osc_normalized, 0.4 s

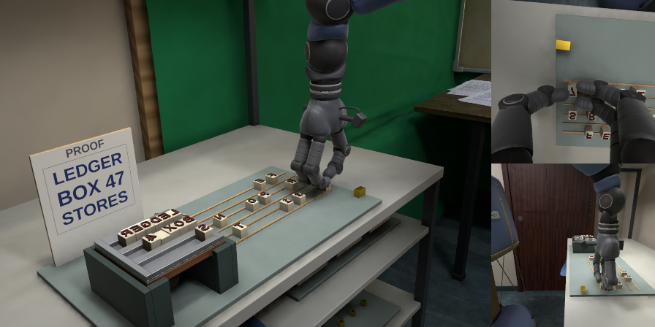R 730 -337 28, 1 0 -100, -13 99 0, 9, tips 0 -17 159, 15 14 161, -15 14 160. Base. Camera 125 316 421, 74 -56 -37, -62 -79 -5

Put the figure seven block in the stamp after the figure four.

[0.000, 0.000, 0.000, 0.000, 0.000, 0.000, 1.00, 0.000, 0.016, -0.002, 0.000, -0.009, -0.001, 0.000, -0.006, -0.001, 0.000, 0.000, 0.000]
